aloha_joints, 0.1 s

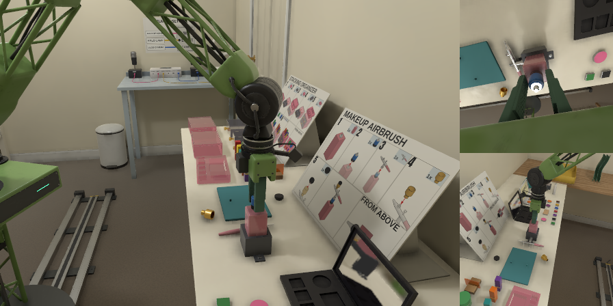R joints -1 40 94 0 46 154, 903 8 114, 0 0 -100, 44 -90 0, 34. Torso joints 566. Base. Camera 1017 -664 515, -24 90 -37, 97 25 0
[-0.010, 0.702, 1.642, -0.003, 0.799, 2.694, 0.32, 0.566, 0.000, 0.000, 0.000]

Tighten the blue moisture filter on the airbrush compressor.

[-0.010, 0.702, 1.642, -0.003, 0.798, 2.336, 0.32, 0.566, 0.000, 0.000, 0.000]
